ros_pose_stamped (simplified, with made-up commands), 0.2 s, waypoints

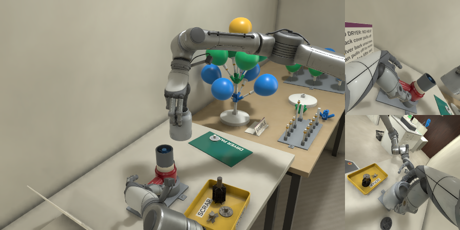R 675 -16 268, 0 0 -100, -30 95 0, 67, tips 12 9 134, 26 92 135, 7 93 135, -11 47 60. L 646 186 152, 32 -88 -34, -94 -34 0, 55, tips 11 -2 134, 16 -100 135, 6 -47 80, -11 -44 71. Base. Camera 158 702 735, 54 -70 -46, -80 -59 -4
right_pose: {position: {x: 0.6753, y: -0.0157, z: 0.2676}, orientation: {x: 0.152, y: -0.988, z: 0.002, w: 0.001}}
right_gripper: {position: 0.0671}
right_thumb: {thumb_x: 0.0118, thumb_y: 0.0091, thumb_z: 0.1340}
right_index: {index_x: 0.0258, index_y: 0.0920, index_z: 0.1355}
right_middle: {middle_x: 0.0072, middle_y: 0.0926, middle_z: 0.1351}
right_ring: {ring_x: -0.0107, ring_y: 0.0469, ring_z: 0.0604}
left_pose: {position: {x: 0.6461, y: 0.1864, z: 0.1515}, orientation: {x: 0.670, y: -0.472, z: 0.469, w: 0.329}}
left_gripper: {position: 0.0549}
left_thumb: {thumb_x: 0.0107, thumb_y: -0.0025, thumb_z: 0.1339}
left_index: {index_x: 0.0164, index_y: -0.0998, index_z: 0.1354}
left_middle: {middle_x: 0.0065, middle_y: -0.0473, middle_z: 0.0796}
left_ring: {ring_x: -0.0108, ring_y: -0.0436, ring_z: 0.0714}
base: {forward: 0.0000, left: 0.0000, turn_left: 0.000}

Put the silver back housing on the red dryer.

right_pose: {position: {x: 0.6856, y: 0.0335, z: 0.2742}, orientation: {x: 0.158, y: -0.987, z: 0.001, w: 0.000}}
right_gripper: {position: 0.0526}
right_thumb: {thumb_x: 0.0127, thumb_y: 0.0309, thumb_z: 0.1320}
right_index: {index_x: 0.0246, index_y: 0.0813, index_z: 0.1345}
right_middle: {middle_x: 0.0070, middle_y: 0.0815, middle_z: 0.1333}
right_ring: {ring_x: -0.0107, ring_y: 0.0463, ring_z: 0.0606}
left_pose: {position: {x: 0.6464, y: 0.1872, z: 0.1515}, orientation: {x: 0.670, y: -0.471, z: 0.469, w: 0.330}}
left_gripper: {position: 0.0551}
left_thumb: {thumb_x: 0.0107, thumb_y: -0.0021, thumb_z: 0.1339}
left_index: {index_x: 0.0163, index_y: -0.1001, index_z: 0.1355}
left_middle: {middle_x: 0.0063, middle_y: -0.0475, middle_z: 0.0789}
left_ring: {ring_x: -0.0107, ring_y: -0.0437, ring_z: 0.0706}
base: {forward: 0.0000, left: 0.0001, turn_left: 0.000}
